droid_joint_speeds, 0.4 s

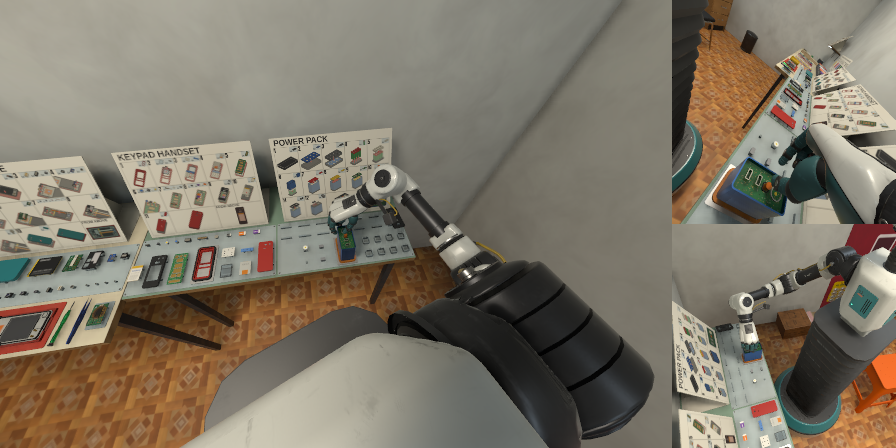R joints 5 40 93 -101 80 111, 389 -237 921, 4 9 -99, 34 93 10, 6, tips 15 31 125, 15 62 126, 7 44 75, -10 40 66, -21 39 59. Torso joints 414. Base. Head -29 54. Camera 58 -40 1506, 50 -28 -82, -48 -88 0

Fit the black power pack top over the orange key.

[0.02, -0.02, 0.02, -0.02, 0.02, 0.03, 0.95, -0.001, 0.005, 0.000, 0.000, 0.000, 0.000, 0.000, 0.000, 0.000, 0.000, 0.000, 0.000, 0.000, 0.000, 0.000, 0.000, 0.000, 0.000, 0.000, 0.00, 0.00]
